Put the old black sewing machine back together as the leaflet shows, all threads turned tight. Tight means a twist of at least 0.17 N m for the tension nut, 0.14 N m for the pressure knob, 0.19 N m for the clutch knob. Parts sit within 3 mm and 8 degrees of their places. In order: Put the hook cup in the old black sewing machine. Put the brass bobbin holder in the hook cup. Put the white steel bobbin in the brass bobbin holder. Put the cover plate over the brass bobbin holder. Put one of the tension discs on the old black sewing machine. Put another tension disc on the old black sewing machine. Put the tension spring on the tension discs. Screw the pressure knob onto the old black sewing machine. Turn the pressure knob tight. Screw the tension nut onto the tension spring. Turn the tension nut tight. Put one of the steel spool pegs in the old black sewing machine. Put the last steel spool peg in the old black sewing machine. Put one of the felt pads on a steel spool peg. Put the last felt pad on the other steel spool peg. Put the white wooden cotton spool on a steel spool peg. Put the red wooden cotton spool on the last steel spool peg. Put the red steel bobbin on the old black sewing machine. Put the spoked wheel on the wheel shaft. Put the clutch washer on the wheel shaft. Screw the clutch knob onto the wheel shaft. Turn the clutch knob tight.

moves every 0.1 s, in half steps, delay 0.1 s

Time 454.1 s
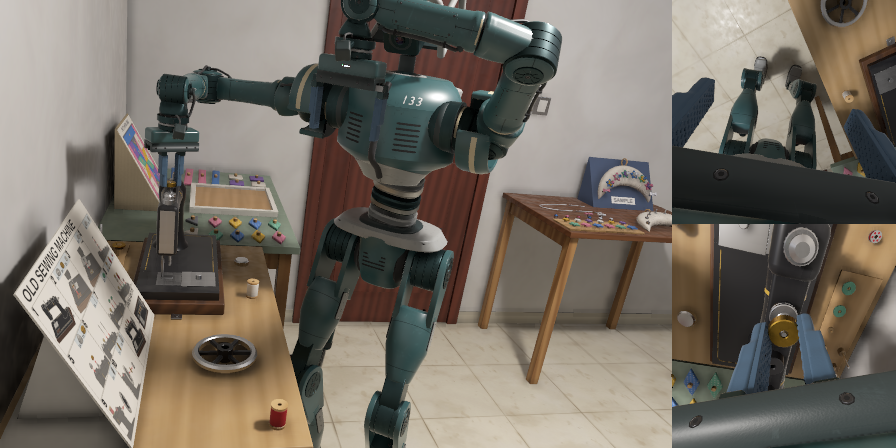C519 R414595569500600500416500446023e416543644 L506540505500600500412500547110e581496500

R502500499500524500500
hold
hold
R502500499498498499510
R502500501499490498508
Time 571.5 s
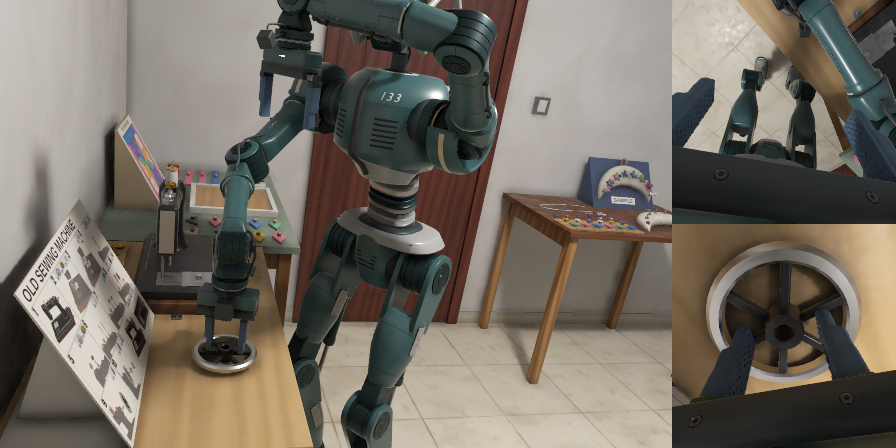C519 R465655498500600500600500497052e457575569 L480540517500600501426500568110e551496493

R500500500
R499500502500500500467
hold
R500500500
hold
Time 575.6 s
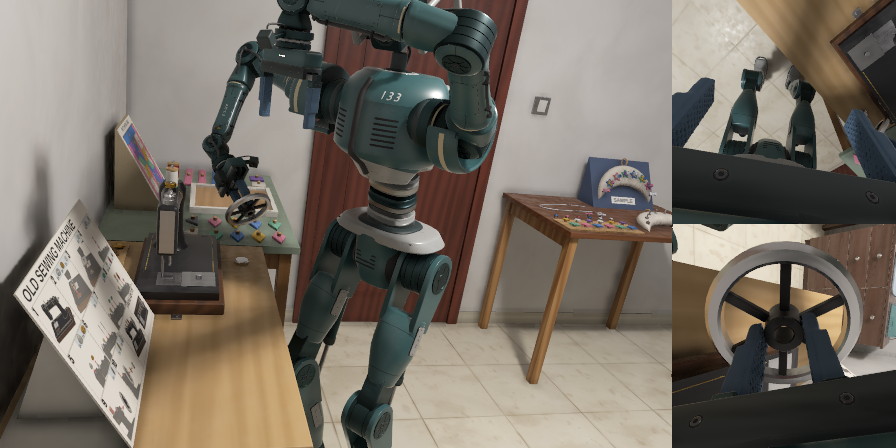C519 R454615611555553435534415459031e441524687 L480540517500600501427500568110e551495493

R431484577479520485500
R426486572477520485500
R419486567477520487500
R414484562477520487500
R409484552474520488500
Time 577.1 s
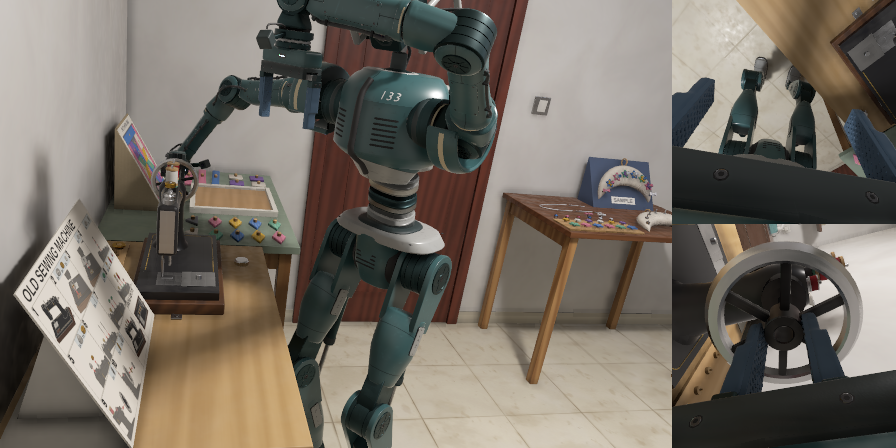C519 R400611634523500403499400500031e430549677 L480540517500600501426500568110e551495493

R501498498
hold
hold
R500496500498500499500
R501496496
R505498491
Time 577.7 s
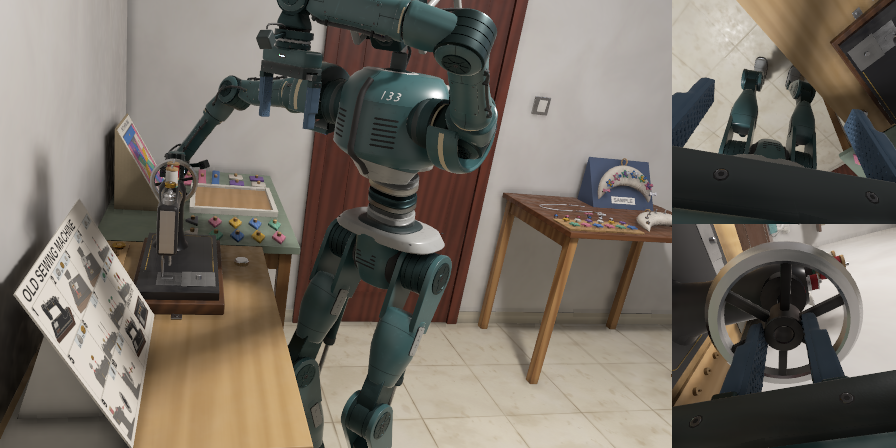C519 R400611633523500403499400500031e430549677 L480540517500600501427500568110e551495493

R505496489
R503496490
R501496490
R503498490
R503498490
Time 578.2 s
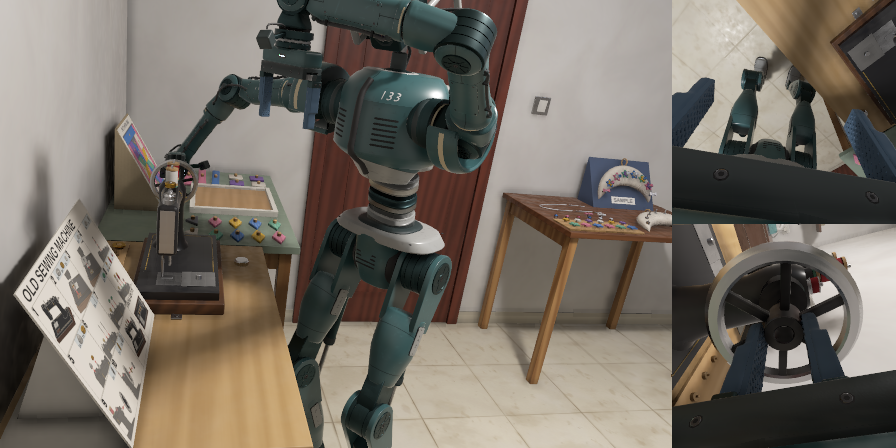C519 R401611630523500403499400500031e430548678 L480540517500600501427500568110e551495493

R503498489
R503496489
R503496490
R503496490
R503498489
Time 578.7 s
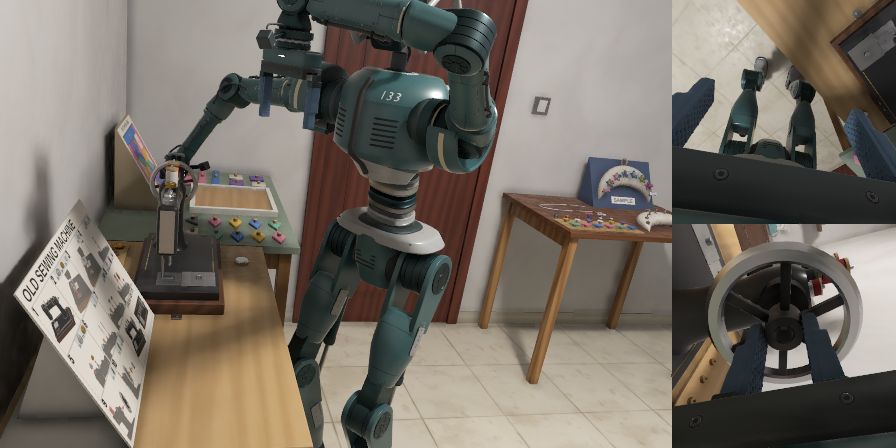C519 R401611628523500403499400500031e431548678 L480540517500600501427500568110e551495493

R503498489
R503498490
R503496490
R503496490
R503496490
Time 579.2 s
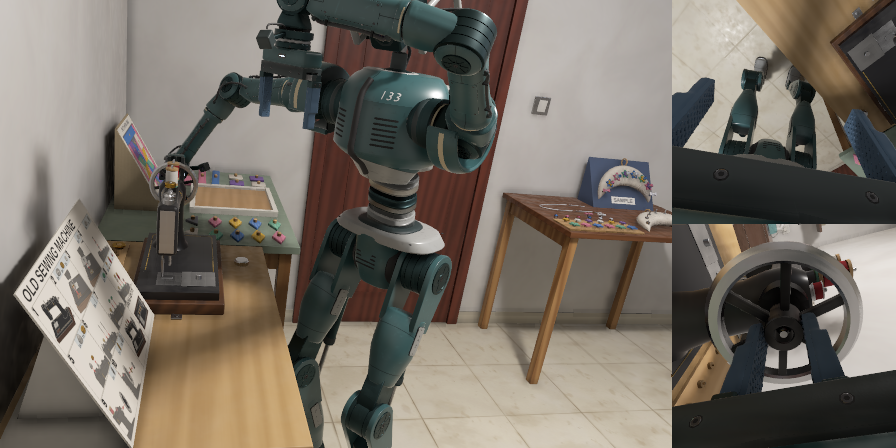C519 R402611625523500403499400500031e431547678 L480540517500600501426500568110e551495493

R503496490
R503496489
R503498489
R503498490
R503496490
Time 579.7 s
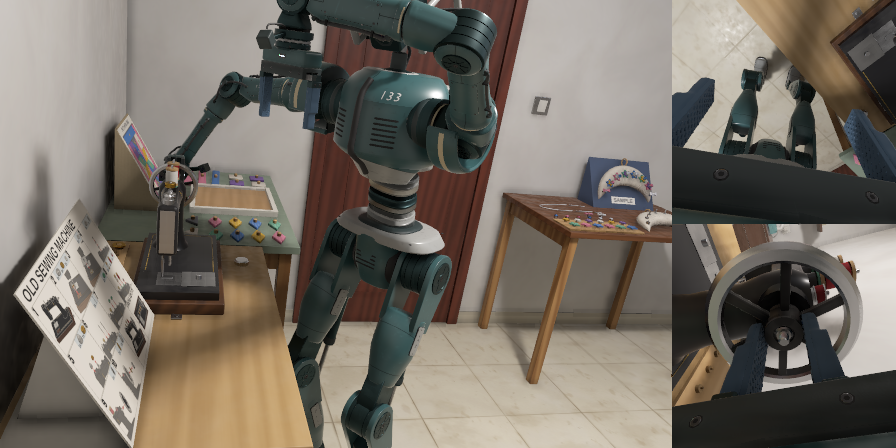C519 R403611622523500403499400500031e431547678 L480540517500600501426500568110e551495493

R502496492
hold
hold
R501498498498500499510
R499500502500500500506
R497500518
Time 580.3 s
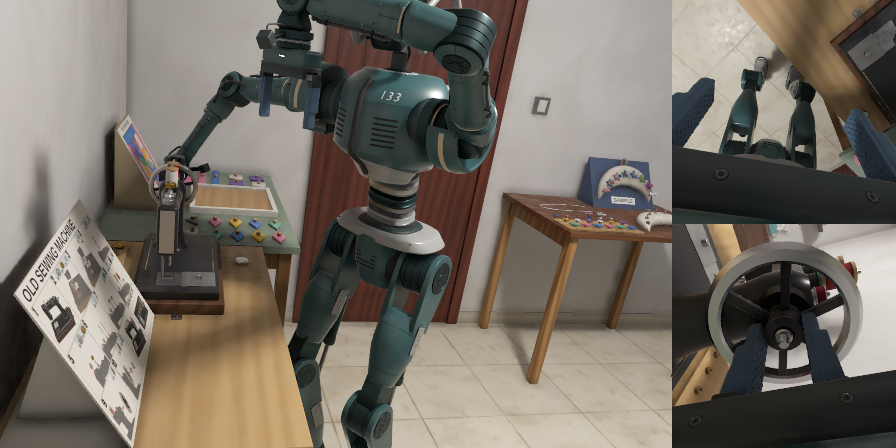C519 R403611622523500403499400500034e431547678 L480540517500600500427500568110e551495493

R493502536
R493504538500494506500
R496506528502486515500
R496508520502480521500
R495510515501478525500
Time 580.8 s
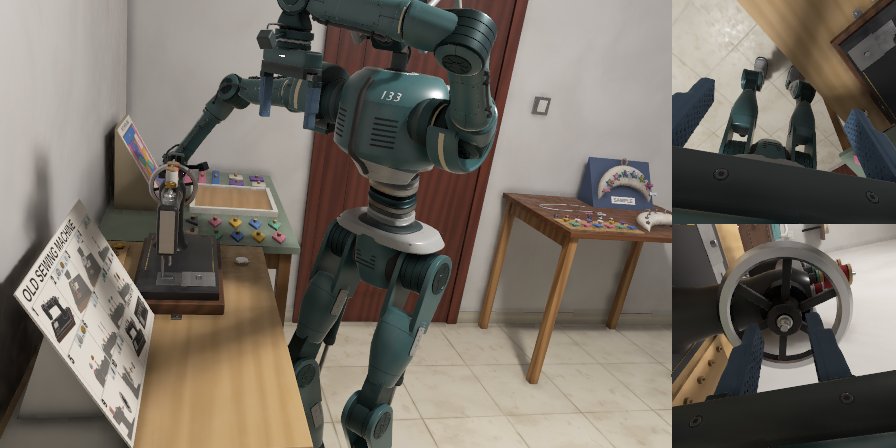C519 R401611628528502404505400499037e430549677 L480540517500600501427500568110e551495493

R494512513502476528500
R493514510502476528500
R493518508502476528500
R494520506502474528500
R492520506502474528500
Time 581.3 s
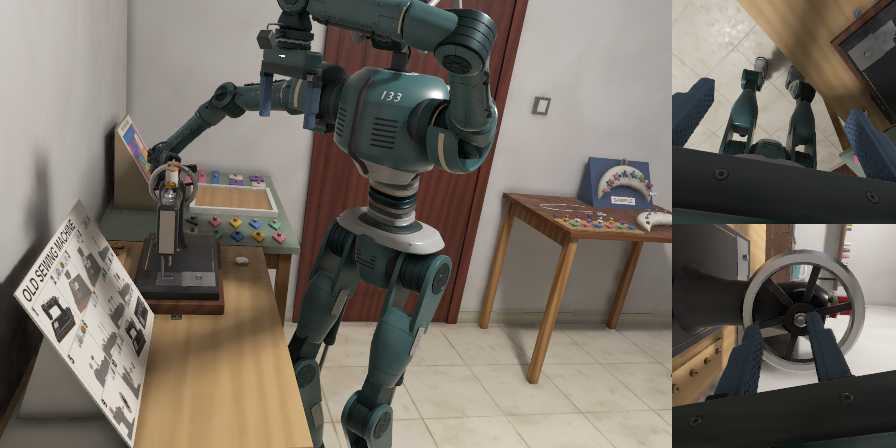C519 R400615632547513412530405502037e427555672 L480540517500600501426500568110e551495493

R491520503501476530503
R491520502501476530500
R492520500502474528500
R490522497502474528500
R490522497502476528503
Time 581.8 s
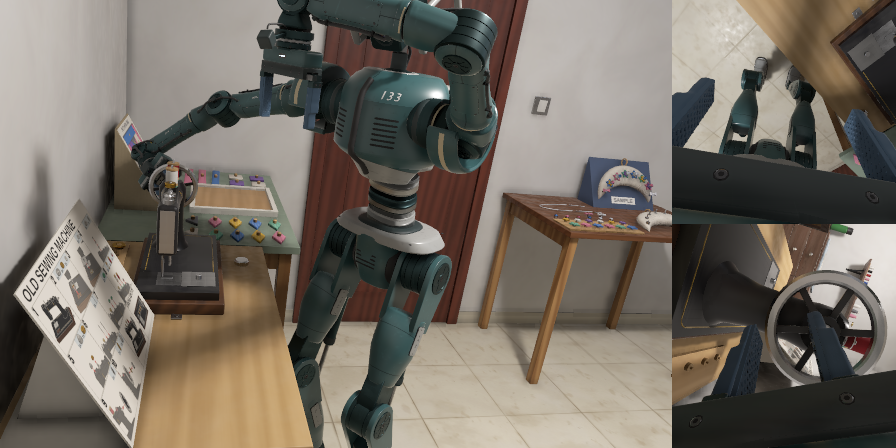C519 R397620633561528426553416511040e424561664 L480540517500600500426500568110e551495493

R489522497501476530500
R489520495503476530500
R489520495504474528500
R489520495502474528500
R488522492502476528500
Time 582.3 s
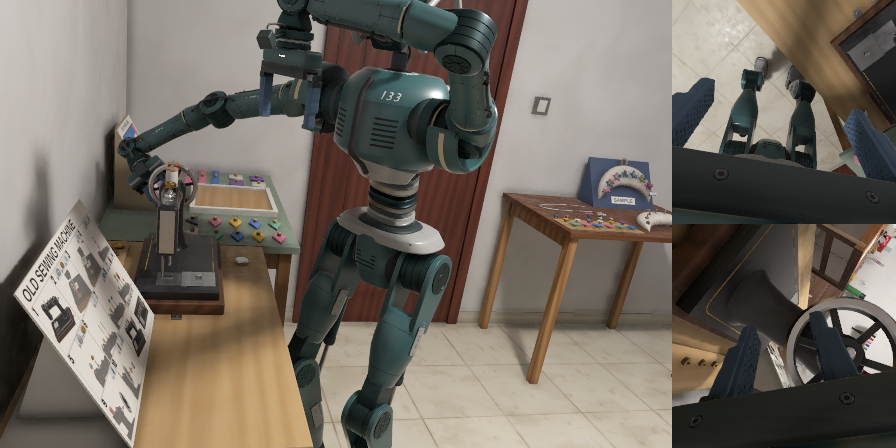C519 R394626632567547442569432525043e422560658 L480540517500600500427500568110e551495493

R486522492501476530504
R485522493501476530500e491478495
R486520492502476528500
R484520491502476528500
R482520490504474528500
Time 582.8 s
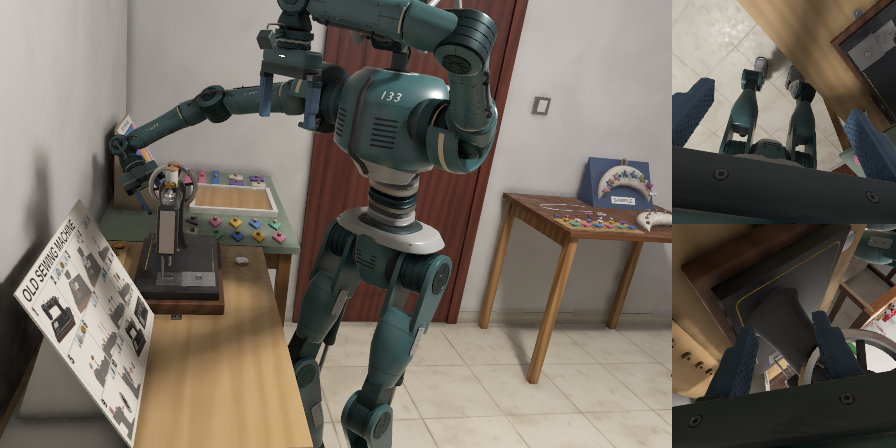C519 R391632630563565458577452542047e420556657 L480540517500600501426500568110e551495493

R481520488503474530500
R477520485501476530500
R476520482502476528500
R473520477502476528500
R470520474501476530500
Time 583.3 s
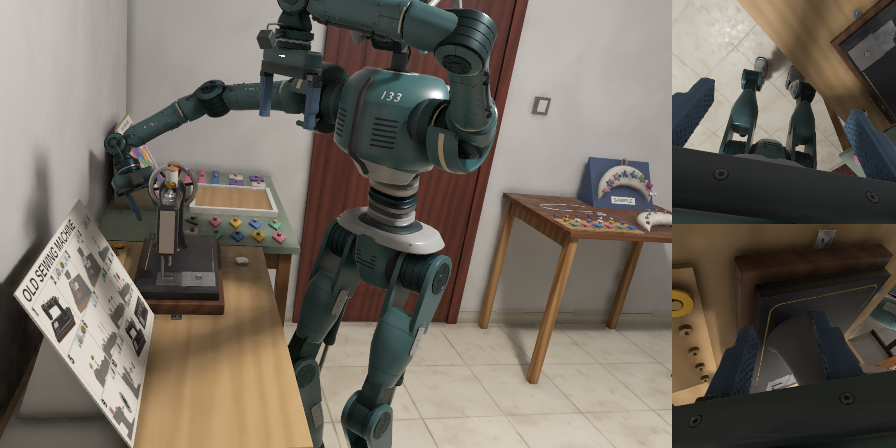C519 R385637626552581474575472559047e419552656 L480540517500600500427500568110e551495493

R468520474501474530500
R466520469502474528500
R464524466502476528500
R465526471502476528500
R466528475502478528500
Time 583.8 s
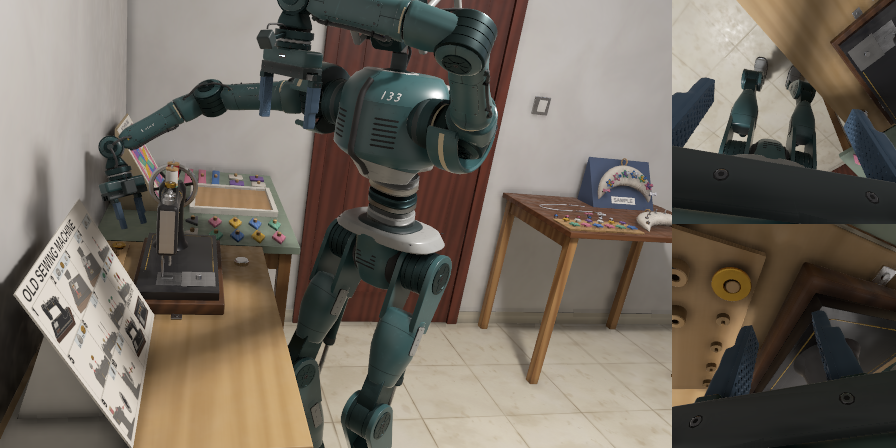C519 R376643618533593485564489576047e417552652 L480540517500600501427500568110e551495493

R469528486501482523500
R476528495501486517500
R483526501
R489522503499498504500
R495514503
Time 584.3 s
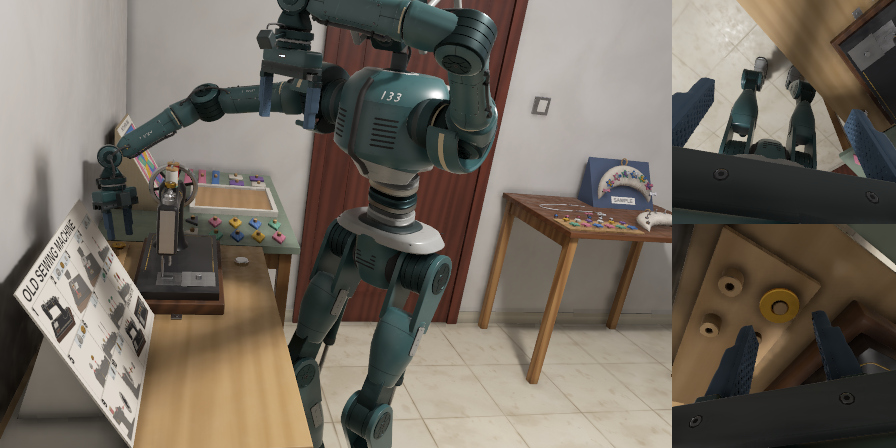C519 R369650615518598490553499585047e417555647 L480540517500600501427500568110e551495493

R499508504500500500500
hold
hold
hold
R501512498
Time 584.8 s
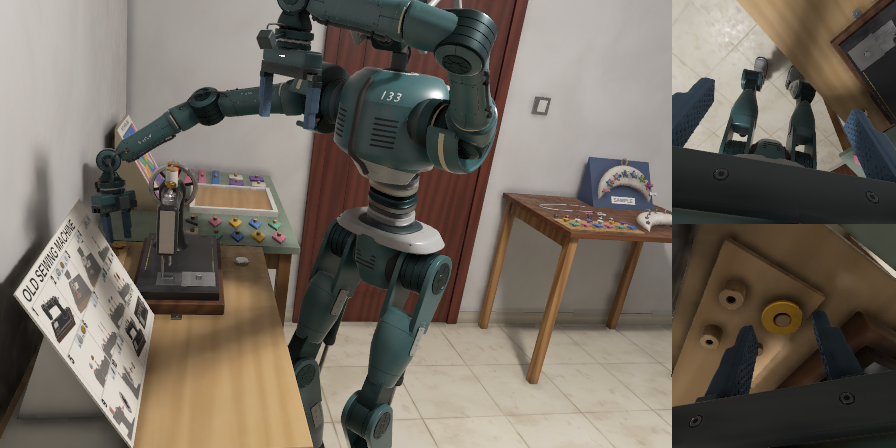C519 R368652615518598489552500585047e417557645 L480540517500600501426500568110e551495493

R501522498
R501522498
R498516499
hold
hold
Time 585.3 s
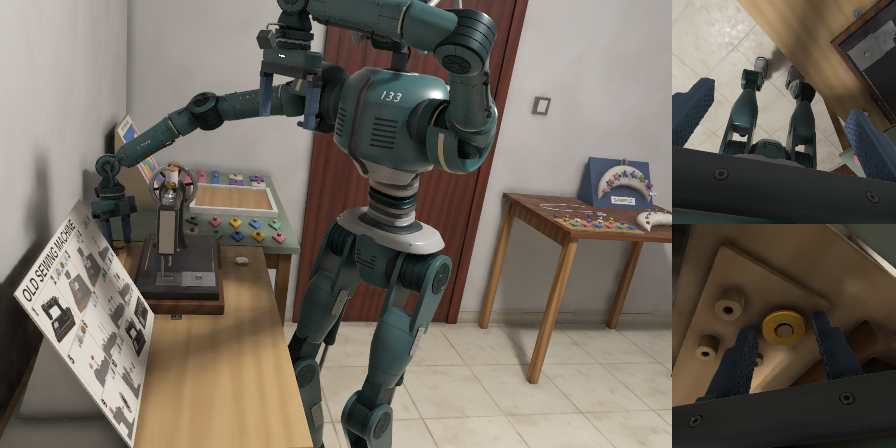C519 R369657615518598489552500585047e417560643 L480540517500600501426500568110e551495493

hold
R500500500500500500477
hold
hold
hold
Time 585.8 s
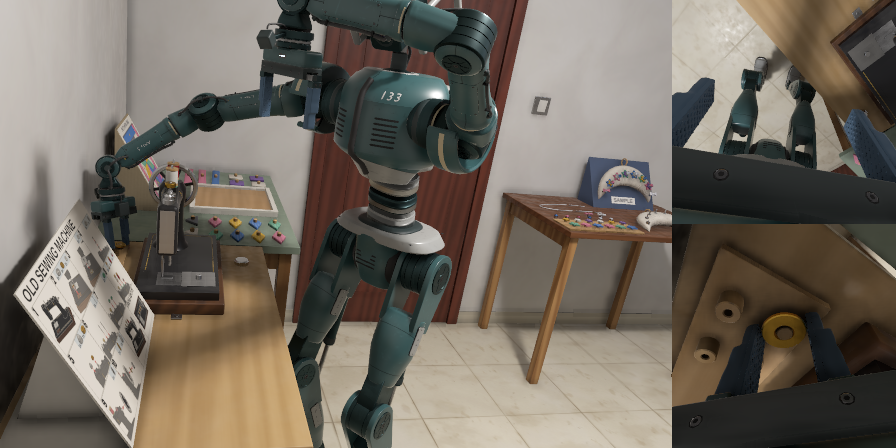C519 R369657615518598489552500585034e417561642 L480540517500600501426500568110e551495493

hold
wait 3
R504486499499502498500
R508470500498506493500
R519460508494512486500
R529458513490518478500
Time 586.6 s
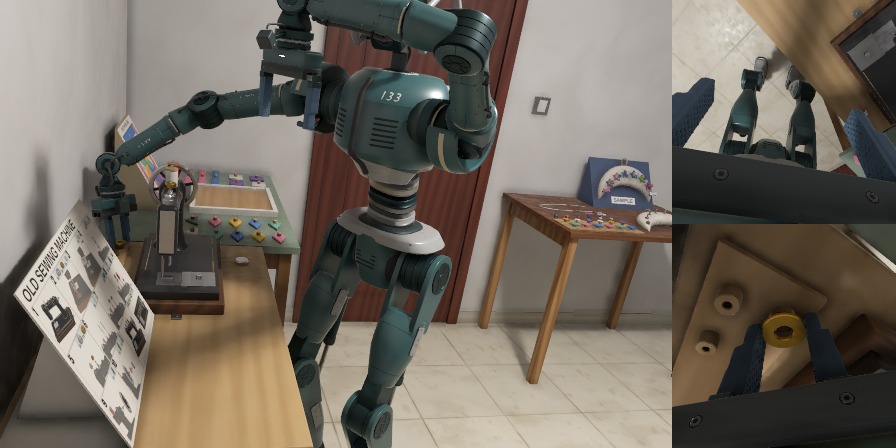C519 R369654615520597488554499584034e417558644 L480540517500600501427500568110e551495493

R531456516487522473500
R528458517487524473500
R525462520487524473500
R523468520488522471500
R521474519488522471500
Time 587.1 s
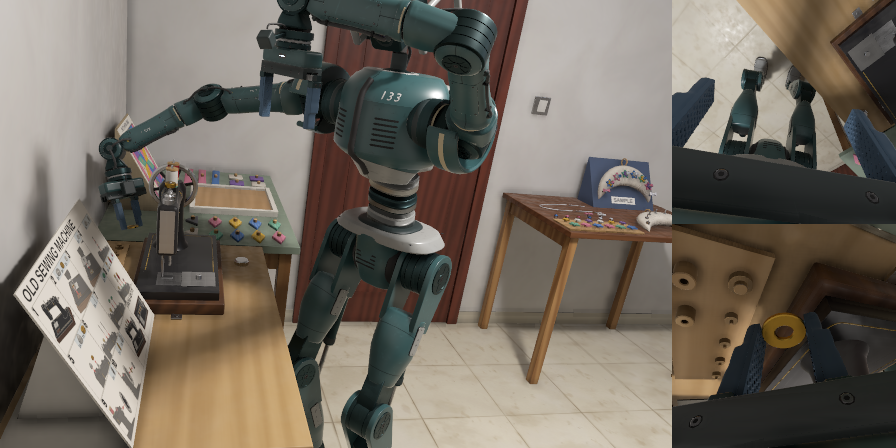C519 R377643619537589473569493572034e418555653 L480540517500600501427500568110e551495493

R519478518487522473500
R519480520487524473500
R519480520487524473500
R519482518487522473500
R520482517487522473500
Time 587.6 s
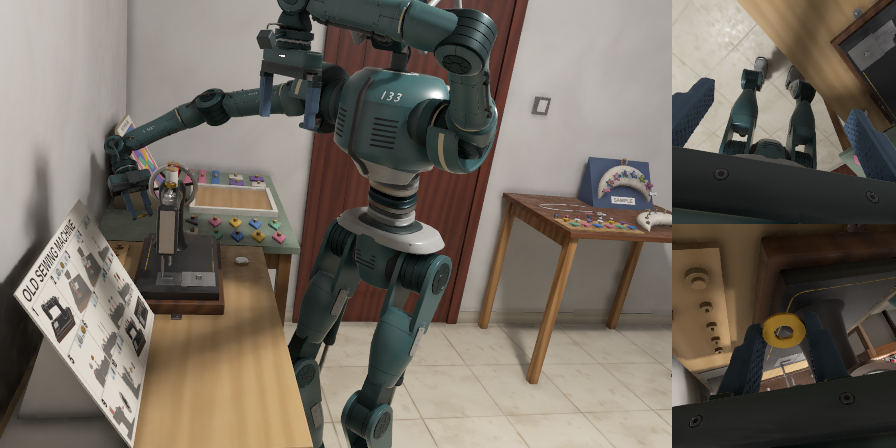C519 R382636625550573453580481556034e420559655 L480540517500600501427500568110e551495493

R519482514487524473500
R516480515488524471500
R517480513487522473500
R520480510487522473500
R518478510487522473500
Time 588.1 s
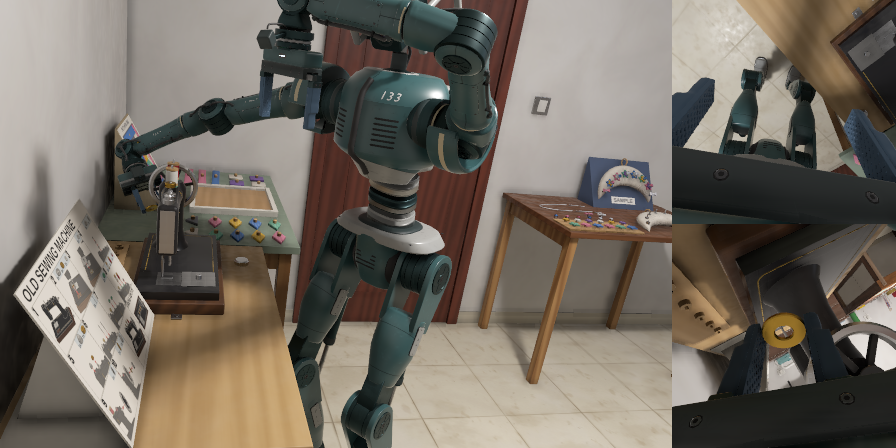C519 R387631629554553434584465541034e422565655 L480540517500600501426500568110e551495493

R516478509487524473500
R517478507487524473500
R517478507487524473500
R515478507487522473500
R515476505488522471500
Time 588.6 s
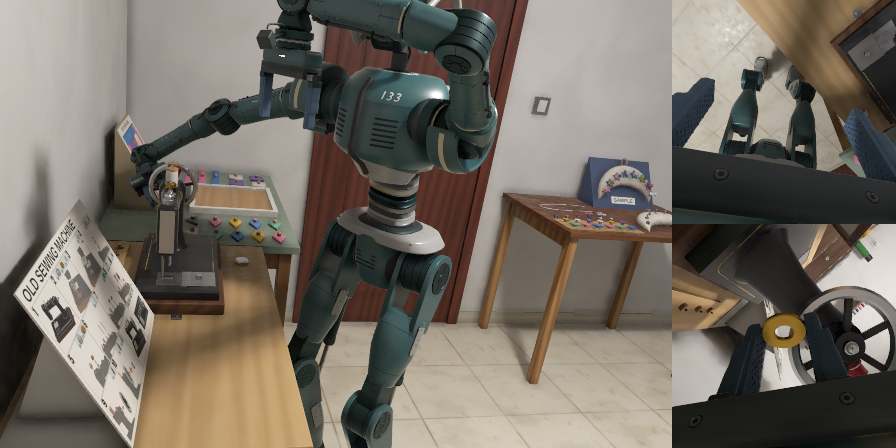C519 R392626631548531418581448527034e426565663 L480540517500600501426500568110e551495493

R516476503487522473500e509476532
R514476502487524473500
R512478502487524473500
R513478500489522474500
R513476498487522473500
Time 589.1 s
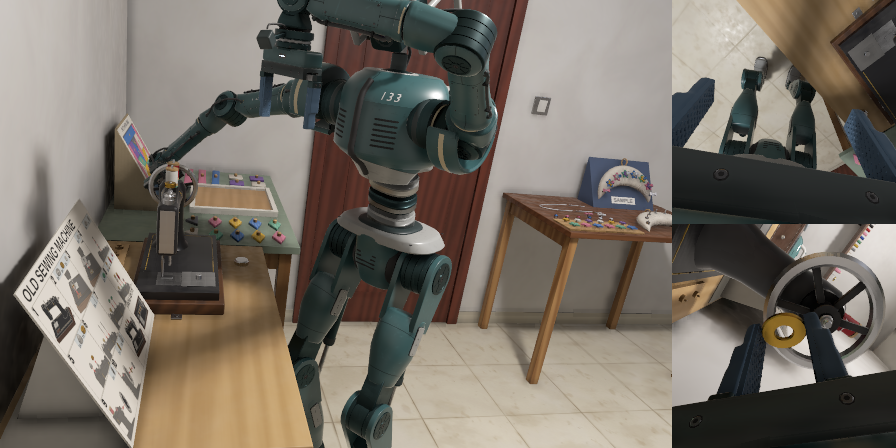C519 R396619632533510406570431517034e429560672 L480540517500600501426500568110e551496493

R514478496487524473500
R514480496489522474500
R512480495489520476500
R508484494489518480500
R506488494493514483500
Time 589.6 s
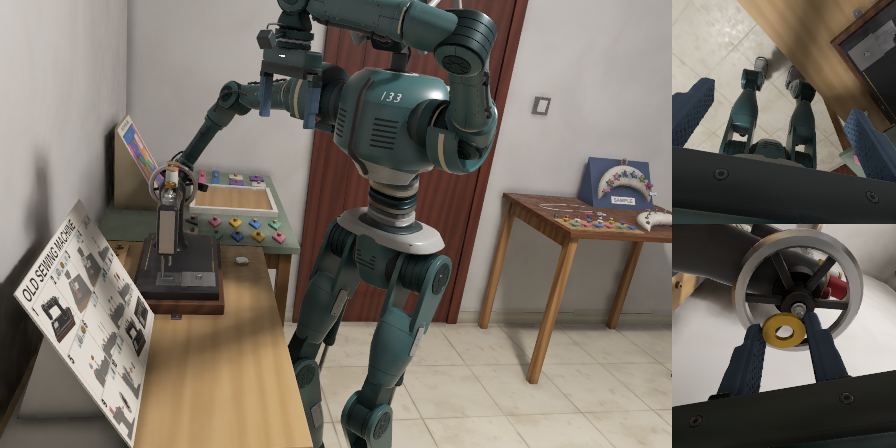C519 R399614631513494401554417512034e431552678 L480540517500600501426500568110e551496493

R506490494495508490500
R509492492497504495500
R506494494
R504496495
hold
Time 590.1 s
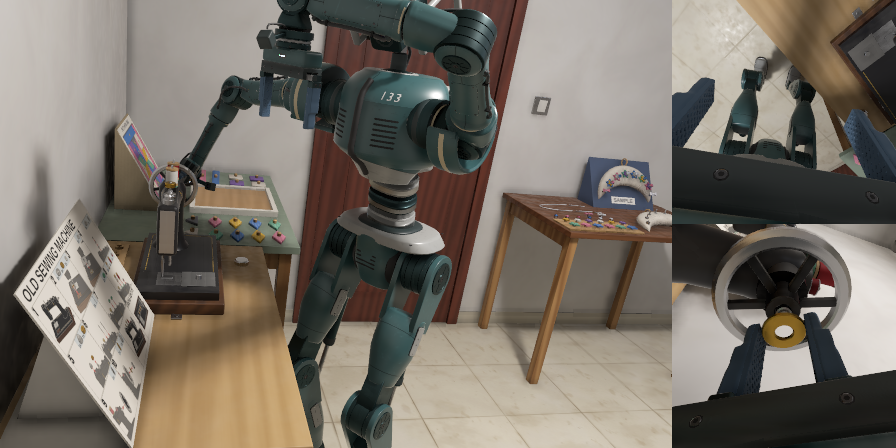C519 R401611629505490401547413511034e432549679 L480540517500600501427500568110e551496493

R501500498
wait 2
R501500498
R502500494
R503500490
R503500490
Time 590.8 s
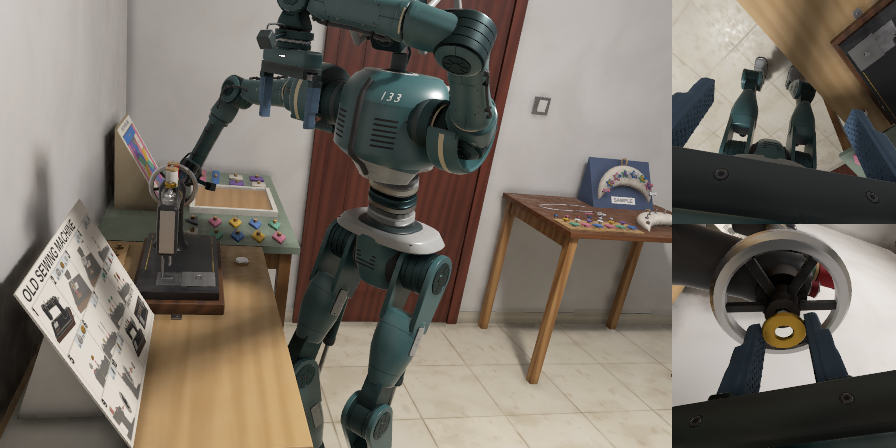C519 R401611628505490401548413512034e432549679 L480540517500600501427500568110e551496493

R500500492
R500500492
R503500490
R503500490
R503500490
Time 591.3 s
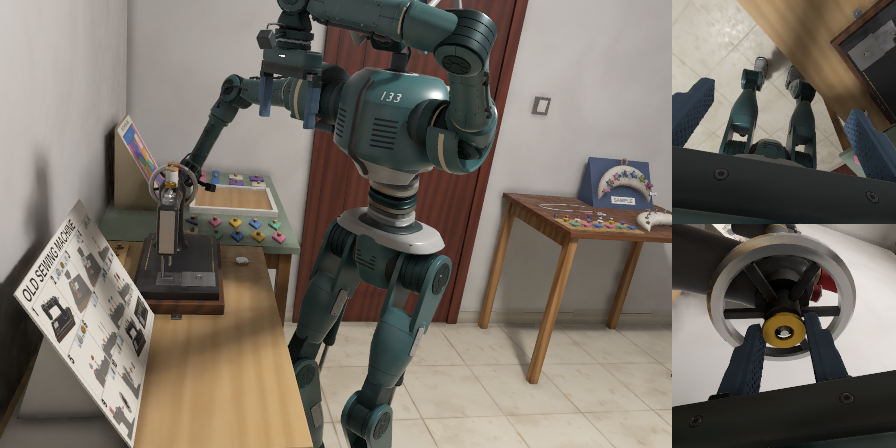C519 R402611625505490401548413512034e432548679 L480540517500600501426500568110e551496493

R503500490
R500500492
R500500492
R502500492
hold
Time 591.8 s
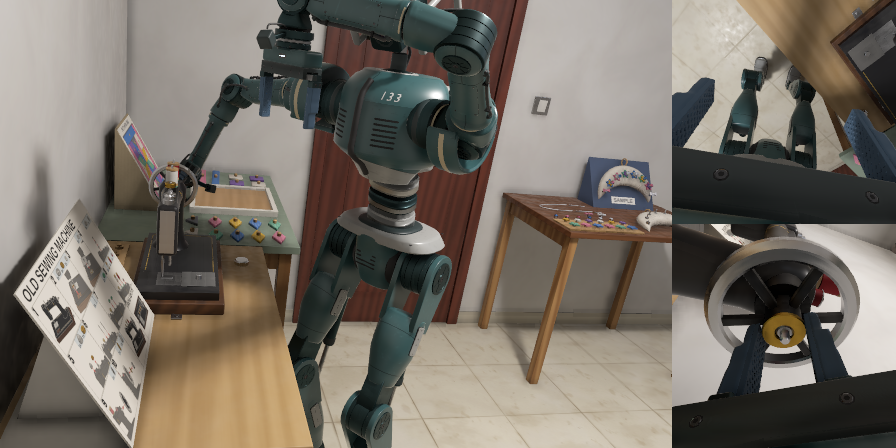C519 R402611623505490401548413511034e432548679 L480540518500600500427500568110e551496493

R502498492
hold
hold
R501500496500500500510
R499500502500500500507
R497500518
